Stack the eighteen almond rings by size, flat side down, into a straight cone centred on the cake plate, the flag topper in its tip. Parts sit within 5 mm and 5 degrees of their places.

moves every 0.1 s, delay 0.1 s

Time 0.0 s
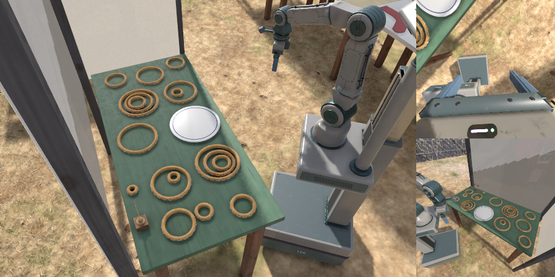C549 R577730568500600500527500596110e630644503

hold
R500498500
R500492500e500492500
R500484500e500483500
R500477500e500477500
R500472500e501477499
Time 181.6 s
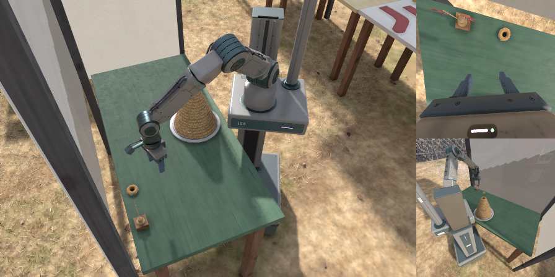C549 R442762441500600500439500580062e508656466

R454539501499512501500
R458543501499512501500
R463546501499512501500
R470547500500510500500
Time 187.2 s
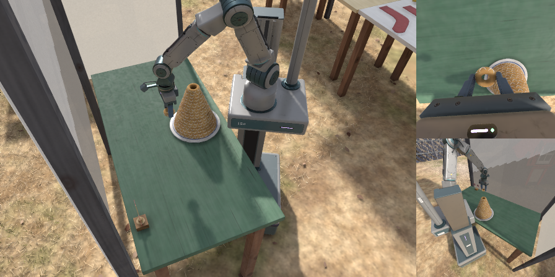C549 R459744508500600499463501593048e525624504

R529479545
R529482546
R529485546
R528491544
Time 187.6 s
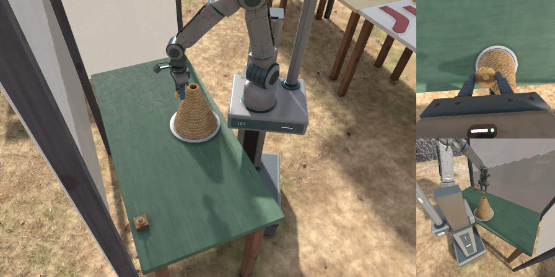C549 R471736526500600499463501593048e538618520

R525497540
R518505531501500499500
R512510520
R506509510
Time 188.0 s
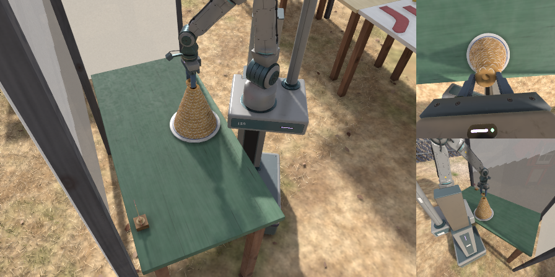C549 R480736540501600499463501593048e543617527

R503506505
hold
hold
hold
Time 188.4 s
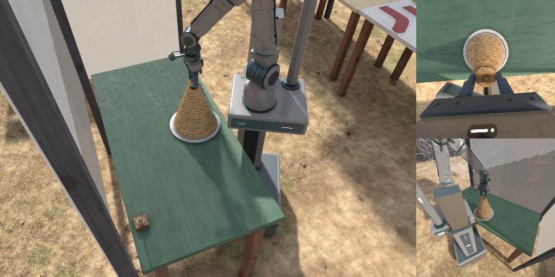C549 R482738542501600500463501593048e542617526

hold
hold
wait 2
R499506500500500501500
R498512499
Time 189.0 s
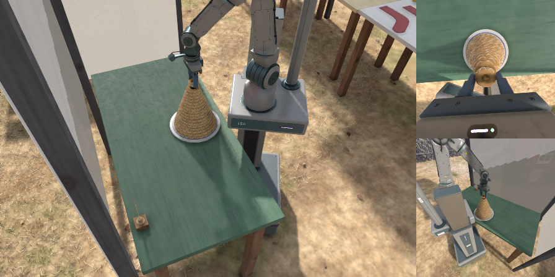C549 R481739542500600500463500593048e541617525

R499512499500500501500
R499508499
hold
R500501501500500500510
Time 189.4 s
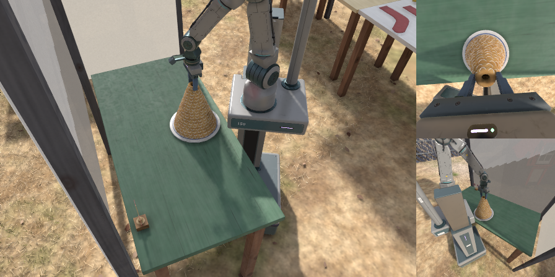C549 R481742542499600500463500593048e537618522

hold
hold
hold
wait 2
R499490497
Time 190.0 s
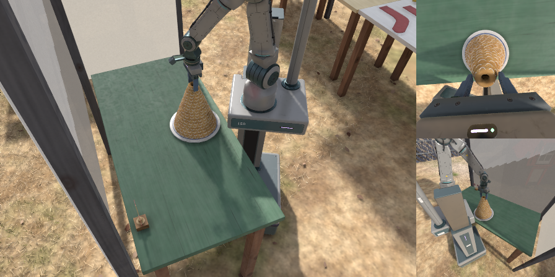C549 R481742542500600500463500593058e537618522

R498480492500498500482
R493478478500495500500
R488484464500491500500
R482490451500487500500
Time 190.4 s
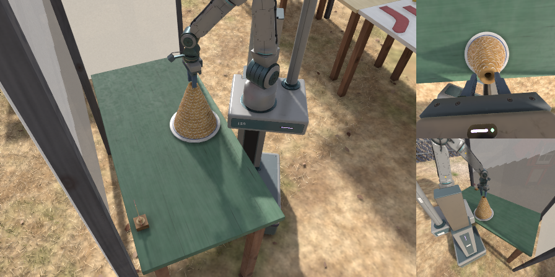C549 R479735536499600500459500591040e543617526

R481494445500485500500
R481497443500484500500
R481500443499484500500
R480502443499483500500
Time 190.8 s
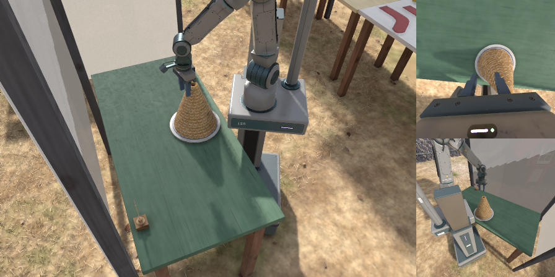C549 R472733514500600500440500580040e538618517

R480504444499482500500
R481505444500481500500
R481506444500481500500
R481507444499481500500e482515464
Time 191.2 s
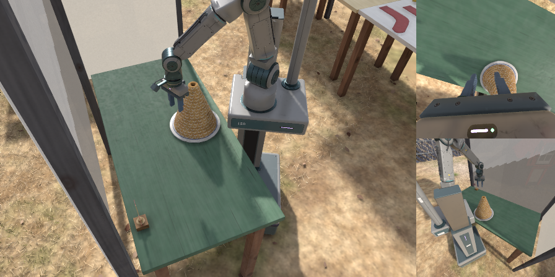C549 R463735492500600500422500562040e531623503

R481509445499481500500
R480510445499480500500
R481511445500480500500
R480511445500480501500
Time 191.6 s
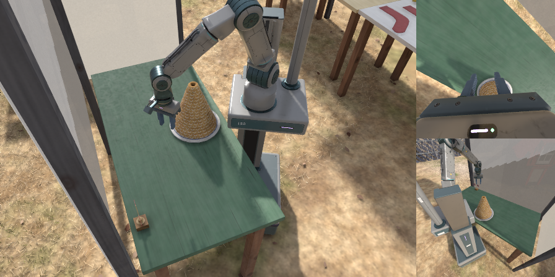C549 R455738469501600500408501539040e523630489

R481513445499481501500
R481514446499481500500
R481515447499481500500
R481517447500481501500
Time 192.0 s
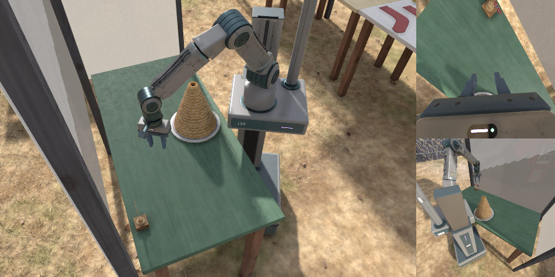C549 R448744447501600500401501512040e514641478

R481519447500482501500
R482521448499483500500
R481523449499483500500
R482526451499484501500
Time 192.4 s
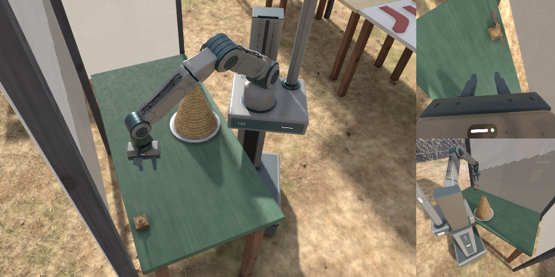C549 R440752426501600500401501487040e505657467

R483530453500485501500
R485533459500487501500
R487533467499489500500
R491529478499494500500
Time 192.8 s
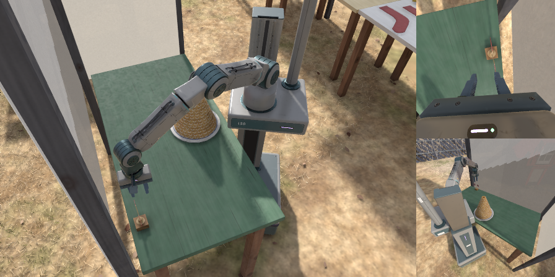C549 R434764407500600501406501467040e497679460

R494523487499497501500
R497515494
R499508497
hold
